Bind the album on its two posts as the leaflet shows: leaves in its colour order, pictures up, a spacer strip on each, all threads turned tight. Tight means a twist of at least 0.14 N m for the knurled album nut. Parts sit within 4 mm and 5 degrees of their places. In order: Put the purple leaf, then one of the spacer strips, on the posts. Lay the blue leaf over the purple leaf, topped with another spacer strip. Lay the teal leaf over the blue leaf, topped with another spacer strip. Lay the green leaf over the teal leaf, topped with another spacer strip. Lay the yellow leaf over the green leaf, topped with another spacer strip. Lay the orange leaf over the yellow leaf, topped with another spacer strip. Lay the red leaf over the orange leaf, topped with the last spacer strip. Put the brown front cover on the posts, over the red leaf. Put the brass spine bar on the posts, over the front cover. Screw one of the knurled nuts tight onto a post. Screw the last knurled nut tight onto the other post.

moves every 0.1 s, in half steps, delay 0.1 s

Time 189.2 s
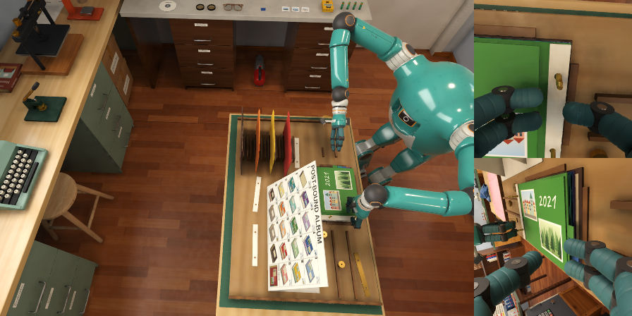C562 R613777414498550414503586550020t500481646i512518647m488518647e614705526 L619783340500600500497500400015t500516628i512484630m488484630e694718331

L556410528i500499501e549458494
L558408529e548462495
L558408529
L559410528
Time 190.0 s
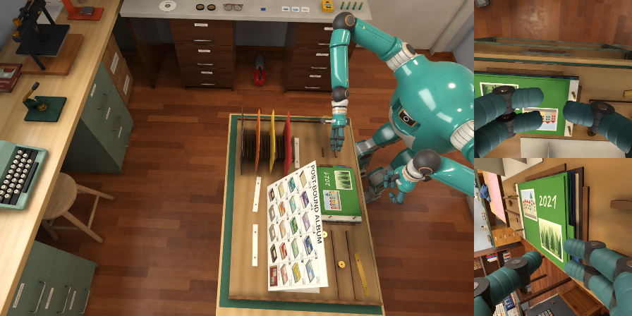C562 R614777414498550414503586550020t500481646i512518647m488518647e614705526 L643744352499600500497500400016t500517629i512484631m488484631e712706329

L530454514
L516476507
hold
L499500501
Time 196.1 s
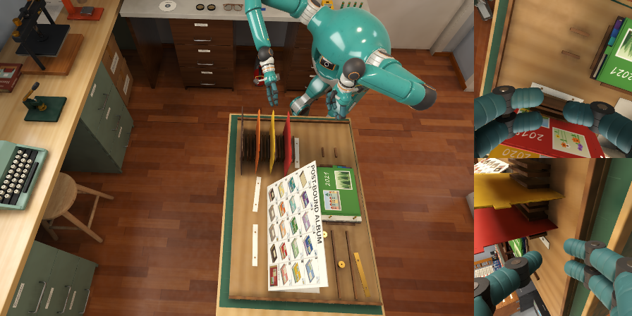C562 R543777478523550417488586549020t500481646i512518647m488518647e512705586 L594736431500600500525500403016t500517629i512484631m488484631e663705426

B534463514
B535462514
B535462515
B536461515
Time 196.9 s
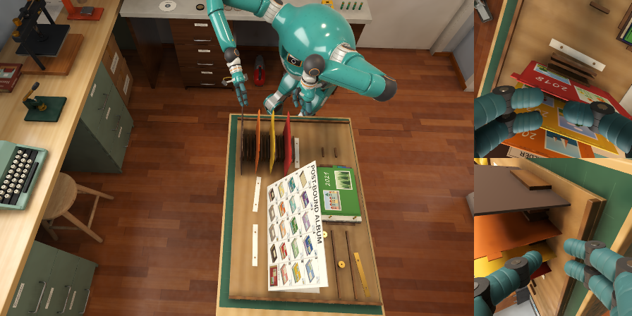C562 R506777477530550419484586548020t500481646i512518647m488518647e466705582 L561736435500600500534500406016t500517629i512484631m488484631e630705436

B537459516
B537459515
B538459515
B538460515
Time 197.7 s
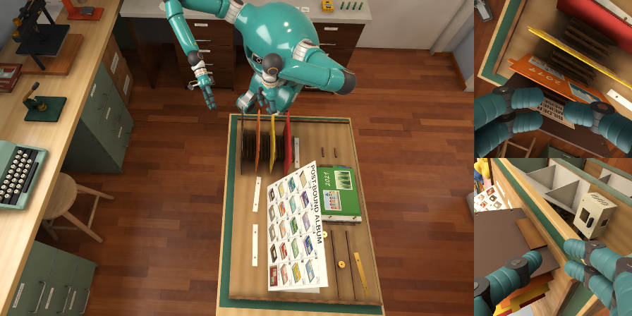C562 R468777473537550422480586546020t500481646i512518647m488518647e418705573 L526736436500600500542500409016t500517629i512484631m488484631e595705443

B535462515
B535462514
B534463514
B533464514
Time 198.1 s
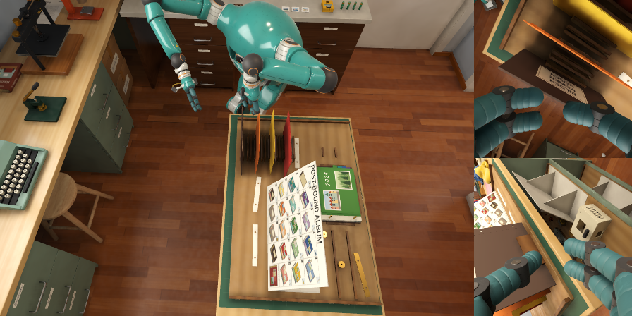C562 R450777469541550424478586545020t500481646i512518647m488518647e395705568 L509736435500600500546500411016t500517629i512484631m488484631e578705445

B532465514
B531466513
B530467512
B529468512
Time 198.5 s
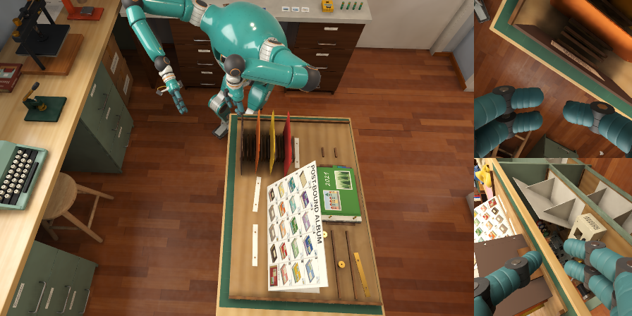C562 R434777466544550426476586544020t500481646i512518647m488518647e376705562 L495736434500600500550500413016t500517629i512484631m488484631e563705446

B528469512
B527471511
B525472510
B524474510
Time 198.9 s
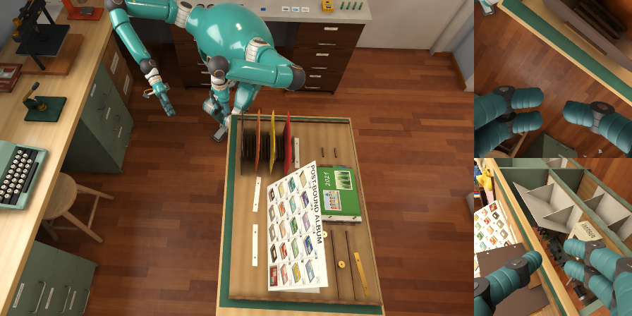C562 R420777462546550427474586543020t500481646i512518647m488518647e359705556 L482736432500600500553500415016t500517629i512484631m488484631e550705447

B522475510
B521477509
B520478508
B518480507
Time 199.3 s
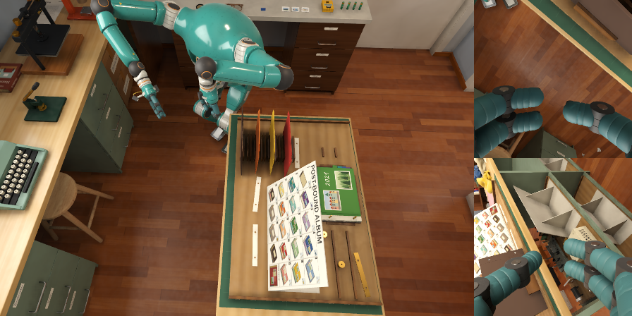C562 R410777459548550428473586543020t500481646i512518647m488518647e345705551 L472736431500600500555500416016t500517629i512484631m488484631e539705447

B516482507
B514484506
B513486505
B511488505
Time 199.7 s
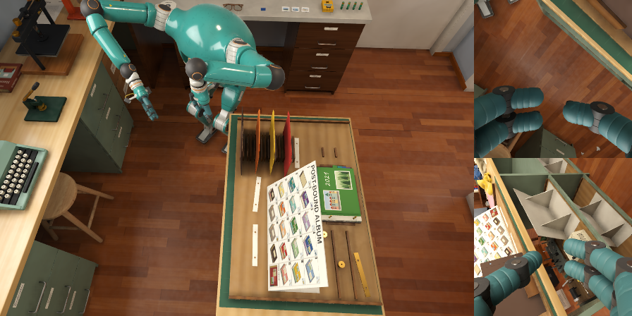C562 R402777456550550429472586542020t500481646i512518647m488518647e336705548 L465736430500600500556500417016t500517629i512484631m488484631e532705448

B510489504
B508491503
B506493502
B504496502
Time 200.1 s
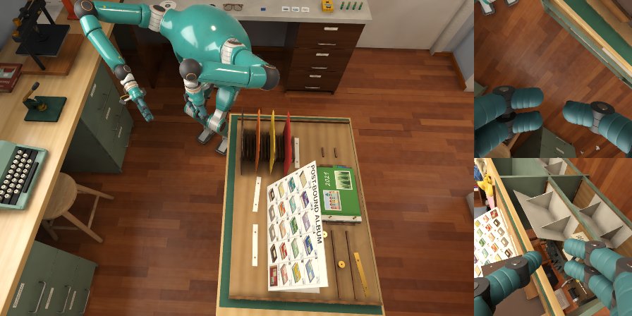C562 R398777455550550430472586542020t500481646i512518647m488518647e331705545 L461736429500600500557500418016t500517629i512484631m488484631e528705447

B502498501
B503499501
B511496503
B524492507
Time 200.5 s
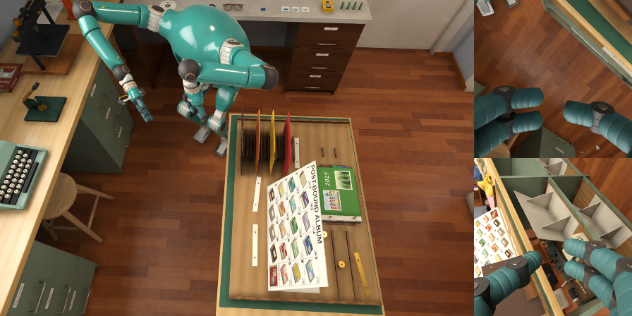C562 R397777454551550430472586542020t500481646i512518647m488518647e329705543 L461736428500600500558500418016t500517629i512484631m488484631e526705447

B538488512
B549486515
B556484516
B557483516
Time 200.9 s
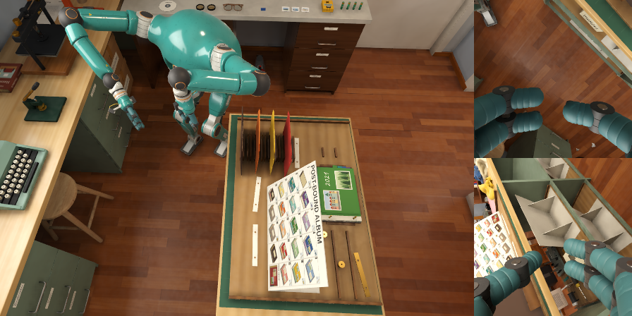C562 R386777438553550432470586541020t500481646i512518647m488518647e315705525 L450736415500600500561500421016t500517629i512484631m488484631e516705436

B554484516
B546486514
B536489510
B523493506
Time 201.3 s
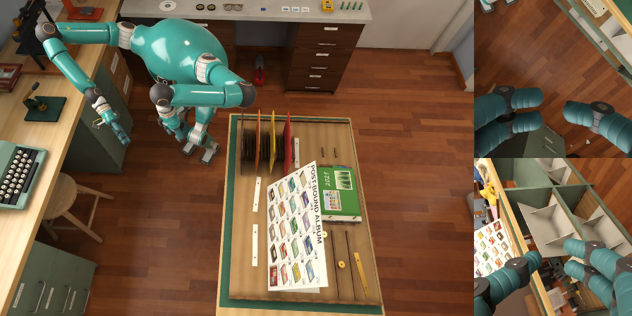C562 R374777420556550435469586540020t500481646i512518647m488518647e300705505 L440736400501600500564500423016t500517629i512484631m488484631e505705425

hold
hold
hold
hold
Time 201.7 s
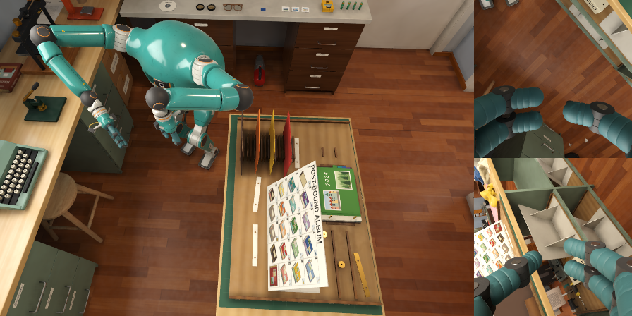C562 R374777419556550435468586539020t500481646i512518647m488518647e299705503 L440736399500600500564500424016t500517629i512484631m488484631e504705423

hold
hold
hold
hold
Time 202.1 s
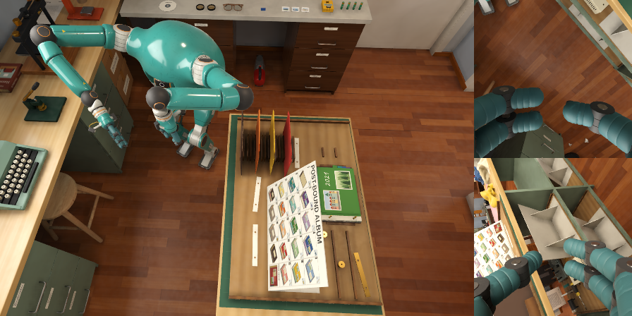C562 R374777419556550435468586539020t500481646i512518647m488518647e299705503 L439736399500600500564500424016t500517629i512484631m488484631e504705423

B503501501
B512502504
B525505508
B537508513
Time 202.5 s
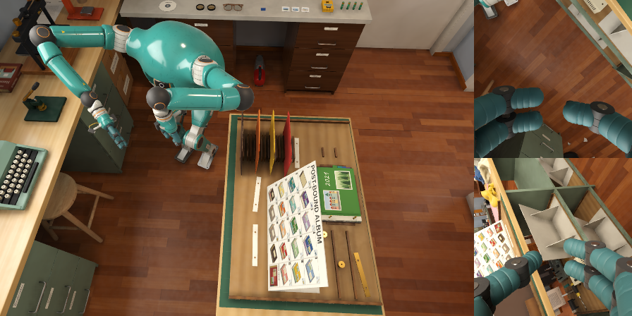C562 R374777415557550435468587538020t500481646i512518647m488518647e298705497 L439735395500600499565499424016t500517629i512484631m488484631e503705420

B547510516
B554511518
B560513520
B563514521
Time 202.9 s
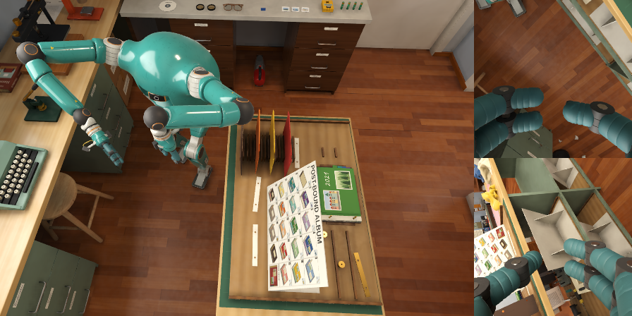C562 R374777389561550438466586537020t500481646i512518647m488518647e294705468 L440736373500600500569499428016t500517629i512484631m488484631e503705402

B563514522
B560513521
B555511519
B548510516
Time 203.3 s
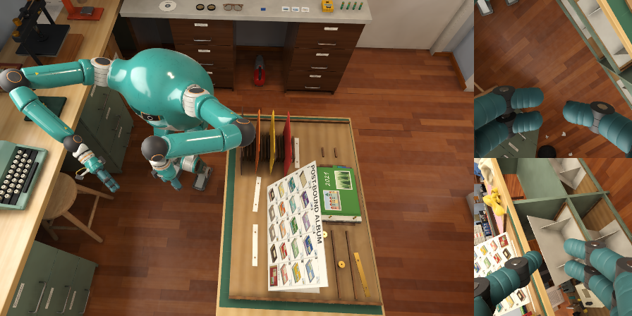C562 R376777360564550442464586535020t500481646i512518647m488518647e291705434 L443736348500600500574500432016t500517629i512484631m488484631e504705381

B540508514
B529506510
B516503506
B506503502
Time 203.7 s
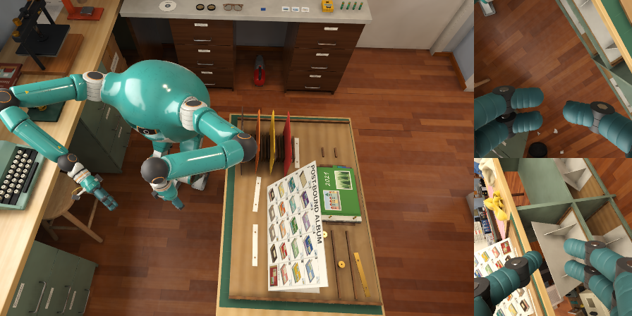C562 R378778345566551445463586534020t500481646i512518647m488518647e291705417 L445736335500600500576500435016t500517629i512484631m488484631e505705371

B504507503
B507515505
B510519507
B510518506
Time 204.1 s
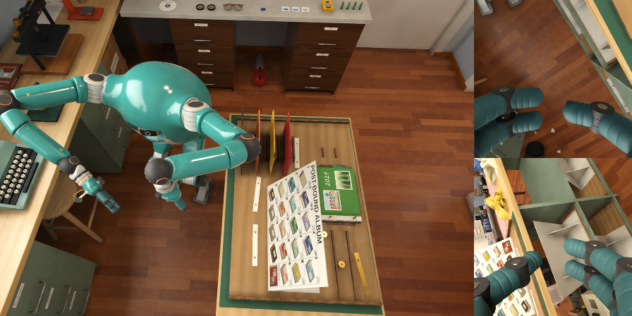C562 R383777341567550445462586533020t500481646i512518647m488518647e295705411 L451736333500600500577500436016t500517629i512484631m488484631e511705368

B507510504
hold
hold
hold
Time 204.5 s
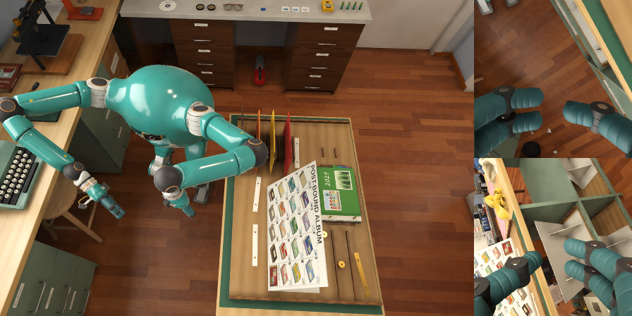C562 R386777339567550446462586533020t500481646i512518647m488518647e298705408 L454736330500600500577500436016t500517629i512484631m488484631e513705366

hold
hold
hold
R490476496486502503500 L517514497500494500500t500501500i500498500m500499500
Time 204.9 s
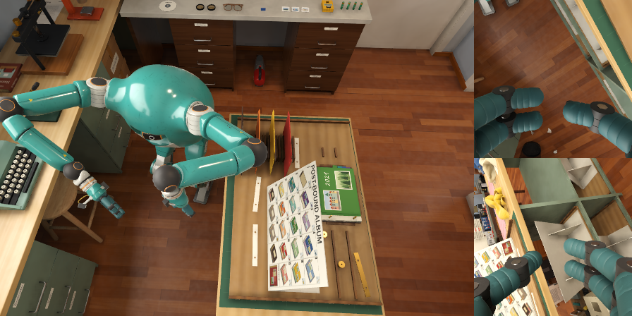C562 R386777339567550446462586533020t500481646i512518647m488518647e297705408 L454736330500600500577500436016t500517629i512484631m488484631e513705366

R480448489471504508500 L539530490500488500500t500502500m500498500
R470422483457504514500 L563546485500484500500
R464410480447504516500e482474546 L574556482500480500500
R458402477443506515500e466500548 L581562480500476500500
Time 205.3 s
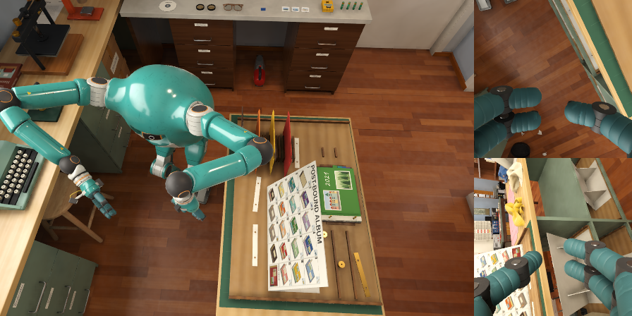C562 R380762335562537431455589507020t500481646i512518647m488518647e296699416 L466745327500600500584500446020t500519629i512482631m488482631e521710371

R455402478441508516500e461518545 L584564480500476500500
R457402476443506518500e460526540 L586566478500476500500
R461408477445506518500e469524531 L586566478500474500500
R467424480454506514500e481516521 L586566478500474500500
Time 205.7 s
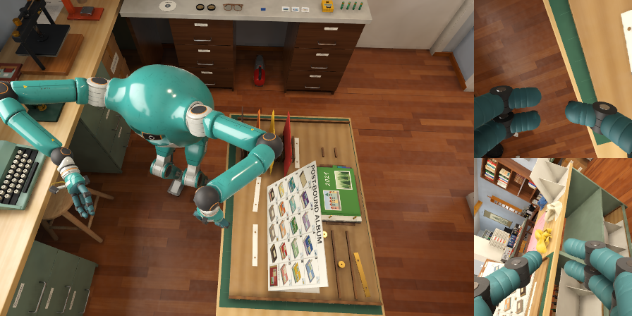C562 R371740330555512417444578474020t500481646i512518647m488518647e288703424 L484759323500600501593500462020t500519629i512482631m488482631e530715380

R475446485465504508500e488512513 L587566477500476500500
R487468493480502504500 L587566477497476500500
R496488499 L586564478497476500500
L584564480500476500500
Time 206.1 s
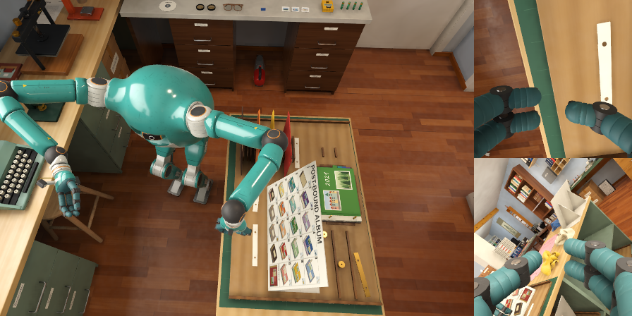C562 R367732328553500415440571463020t500481646i512518647m488518647e287704426 L503773318500600500598500480020t500519629i512482631m488482631e534719386

L579560480500476500500
L566556485499480499500
L549550488499486499500
L528546493499492499500
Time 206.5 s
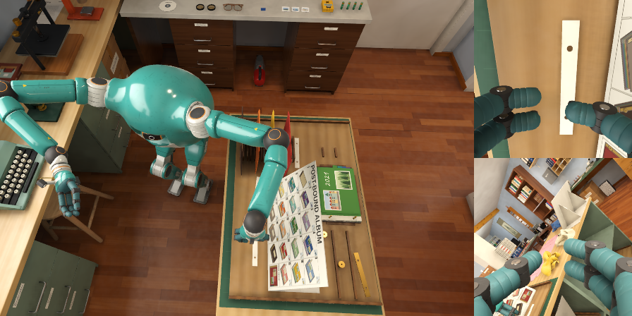C562 R367732328553500415440571463020t500481646i512518647m488518647e287704426 L517785315500600500600500494020t500519629i512482631m488482631e535720387

L511542497
L501528499
hold
hold
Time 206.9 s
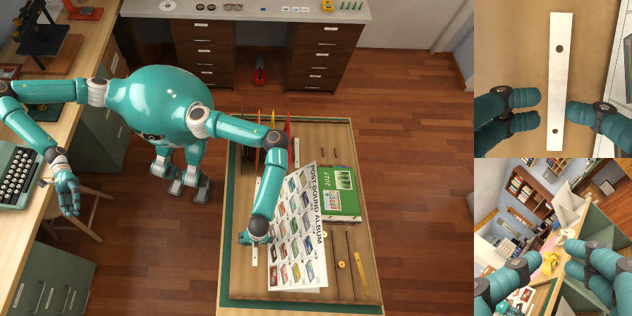C562 R367732328553500415440571463020t500481646i512518647m488518647e287704426 L519792314500600500600500495020t500519629i512482631m488482631e535720386

hold
L503514500500498500500
L504528498500496500500
L504530498
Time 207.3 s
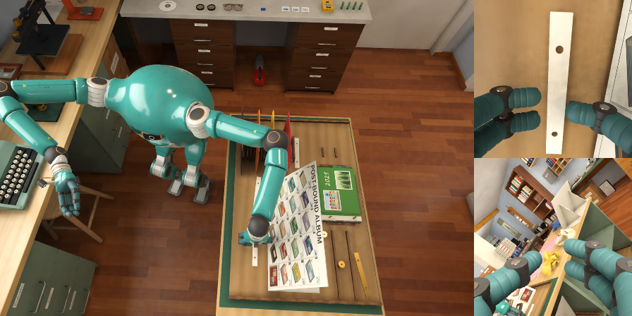C562 R367732328553500415440571463020t500481646i512518647m488518647e287704426 L519794314500600500600500497020t500519629i512482631m488482631e535721385

L501524499
L500520500
L500518500499500501500
L500512500
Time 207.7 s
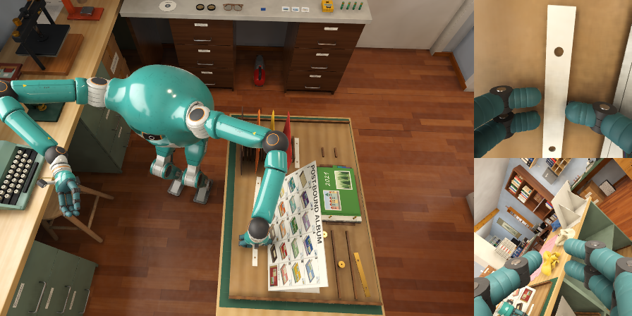C562 R367732328553500415440571463020t500481646i512518647m488518647e287704426 L519799314500600500600500497020t500519629i512482631m488482631e534721385

hold
hold
Lt500495500i500504500m500504500
Li500505500m500505500
Lt500495500
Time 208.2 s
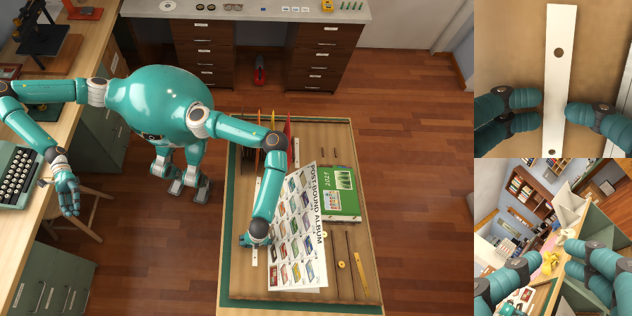C562 R367732328553500415440571463020t500481646i512518647m488518647e287704426 L519799314500600499600500497015t500516629i512484630m488484630e534721385

Lt500501500i500500501m500501500
Lt500499499i500501499m500501499
Lt500498498i500502498m500502498
Li500502499m500502499
Lt500497499
hold
L501496501
L501488501
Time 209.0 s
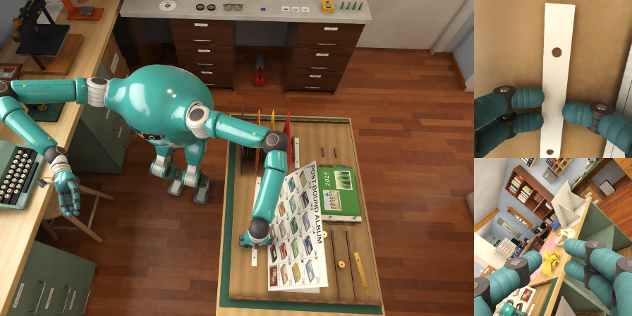C562 R367732328553500415440571463020t500481646i512518647m488518647e287704426 L519799314500600500600500497014t500516629i512485630m488485630e534721385

L500480500
L497476500
L500470500
L500468500
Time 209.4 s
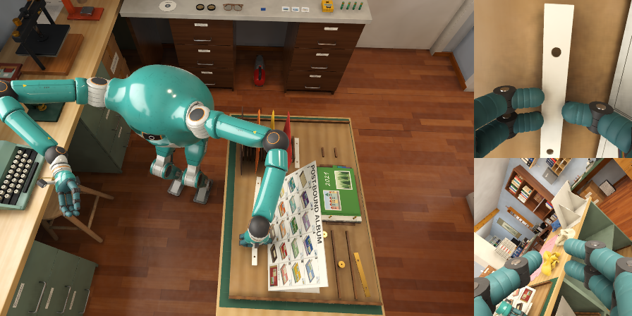C562 R367732328553500415440571463020t500481646i512518647m488518647e287704426 L519794314500600499600500497014t500516629i512485630m488485630e535721386

L500478500
hold
hold
hold
L500490500
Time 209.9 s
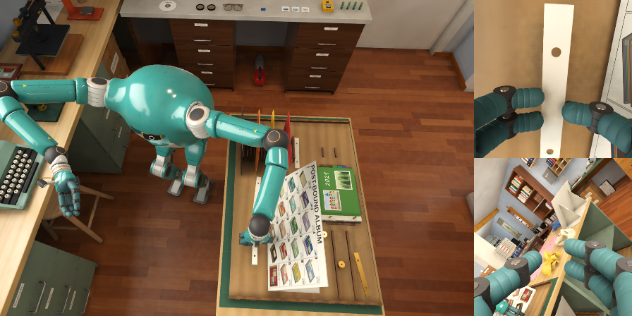C562 R367732328553500415440571463020t500481646i512518647m488518647e287704426 L519791314500600499600500497014t500516629i512485630m488485630e535720386

L499480501
L493468502
L486462503
L473460505
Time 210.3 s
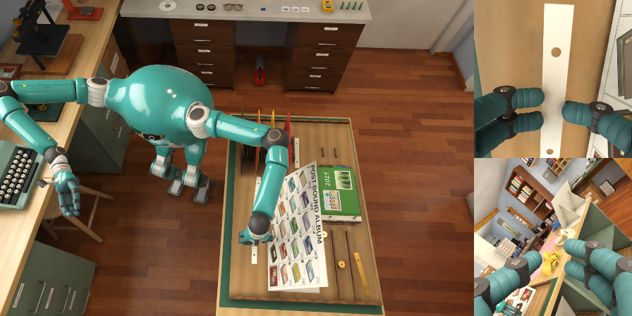C562 R367732328553500415440571463020t500481646i512518647m488518647e287704426 L518785315500600499600500497014t500516629i512485630m488485630e535720387

L462462508
L448460512
L440456515503500500500
L431450515
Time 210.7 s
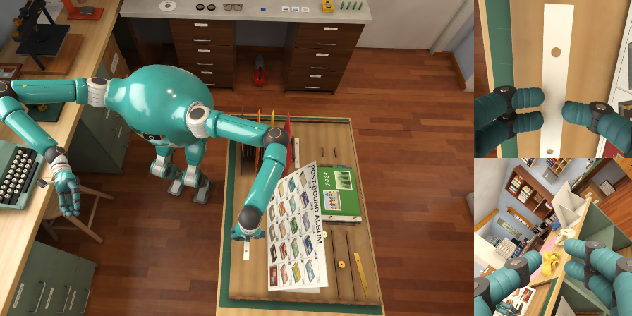C562 R367732328553500415440571463020t500481646i512518647m488518647e287704426 L507776317500600500600500497014t500516629i512485630m488485630e535719387

L427446517
L423442518
L421442520
L421442520
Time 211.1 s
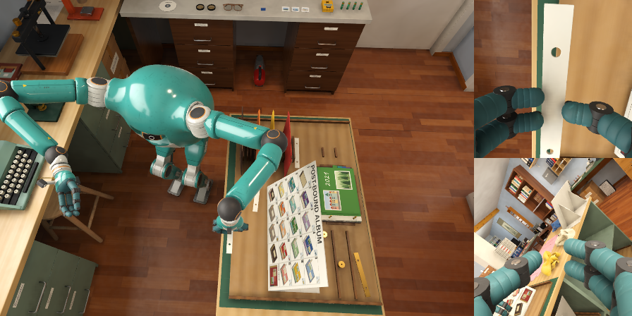C562 R367732328553500415440571463020t500481646i512518647m488518647e287704426 L491764321500600500600500497014t500516629i512485630m488485630e532717382

L420442518e473478470
L420442518
L419438520
L423444518
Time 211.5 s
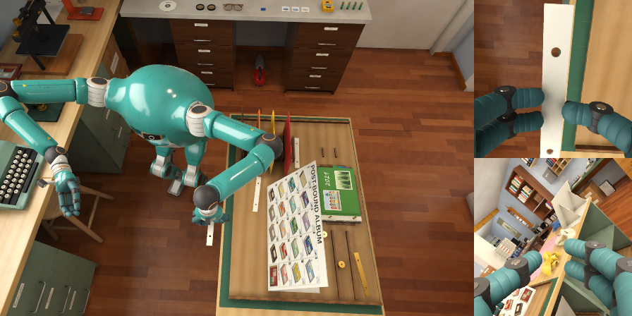C562 R367732328553500415440571463020t500481646i512518647m488518647e287704426 L474751325500600500600500497014t500516629i512485630m488485630e526713375

L427448517
L434452515
L444458513
L457466511
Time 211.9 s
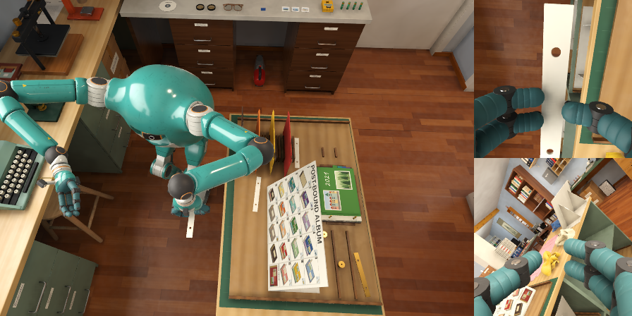C562 R367732328553500415440571463020t500481646i512518647m488518647e287704426 L460741328500600500600500497014t500516629i512485630m488485630e517708368

L466476507
L473480505
L476482505
L485490505
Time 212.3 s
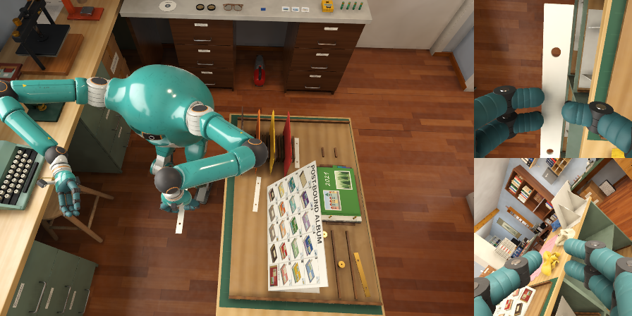C562 R367732328553500415440571463020t500481646i512518647m488518647e287704426 L453736330500600500600500497014t500516629i512485630m488485630e513705366

hold
hold
L501500499
B499500500
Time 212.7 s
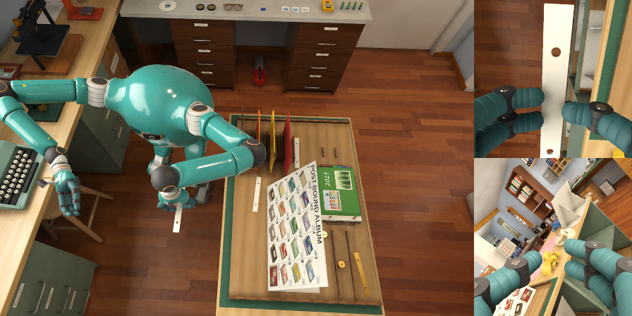C562 R368732328553500415440571463020t500481646i512518647m488518647e287704426 L453736330499600500600501497014t500516629i512485630m488485630e512705365

L500500500501500499500 B494498498
B484494495
B471489492
B460485489
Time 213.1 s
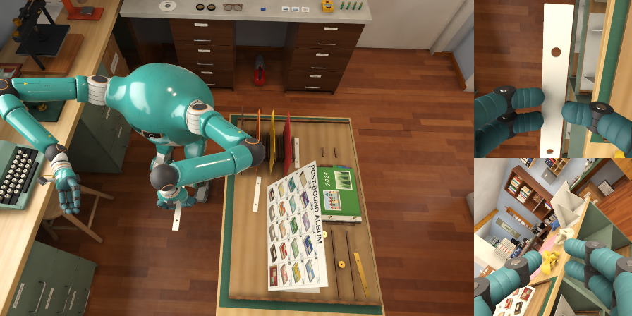C562 R366733334552500415440571464020t500481646i512518647m488518647e286704434 L451736335500600501600500496014t500516629i512485630m488485630e511705371

B451483486
B444481483
B440480482
B439479482
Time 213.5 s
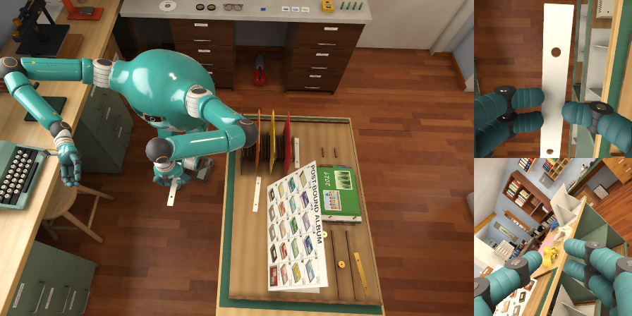C562 R359732362548500412438571466020t500481646i512518647m488518647e284704465 L444736359500600501600500491014t500516629i512485630m488485630e506705391

B440479483
B444480484
B450483485
B458486487
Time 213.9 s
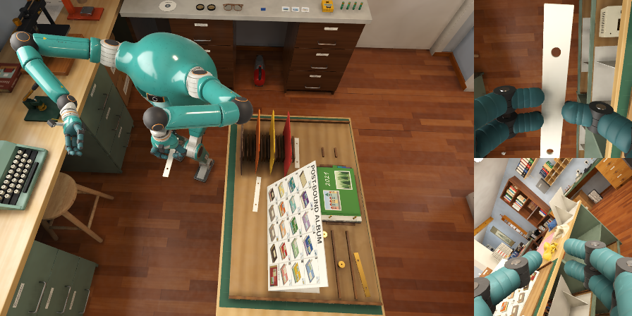C562 R354732392543500410437571469020t500481646i512518647m488518647e284704498 L439735384500600501599500486014t500516629i512485630m488485630e502705412

B468489490
B480492494
B491497497
B495502498
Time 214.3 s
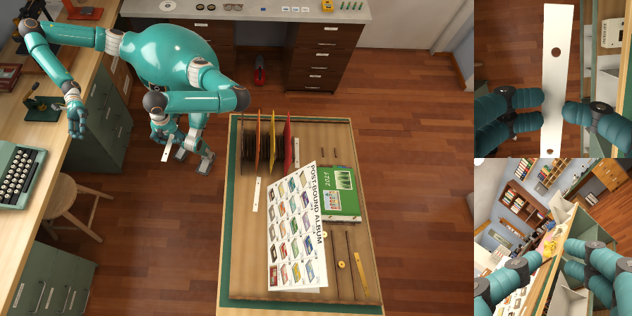C562 R352732404541500409436571471020t500481646i512518647m488518647e285704511 L437735395500600500599500484014t500516629i512485630m488485630e500705421

B490508497
B480513494
B470519491
B462524488
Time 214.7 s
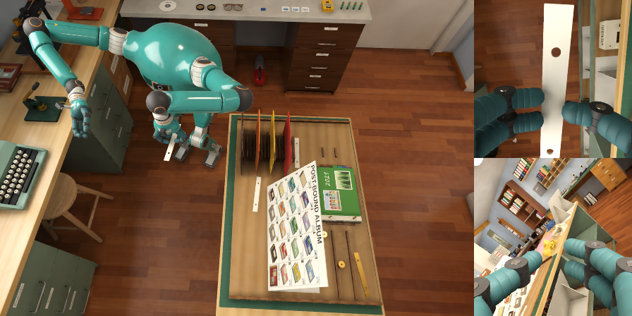C562 R358732409540500408436571472020t500481646i512518647m488518647e293704518 L442736398500600501598500482014t500516629i512485630m488485630e507705424

B457529487
B452532485
B448535484
L503498503499500501500 B446536483
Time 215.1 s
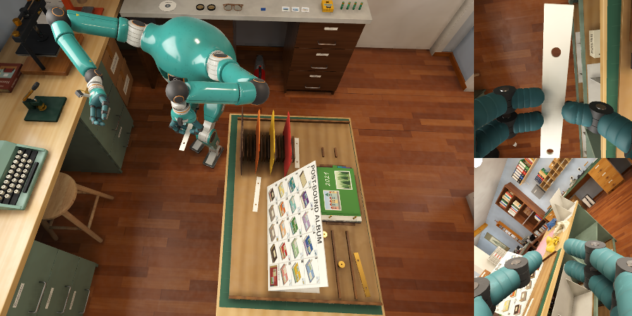C562 R374732424536500407434571475020t500481646i512518647m488518647e313704535 L458736409500600501598500478014t500516629i512485630m488485630e523705433

B445537482
B446536482
B448535483
B451533485
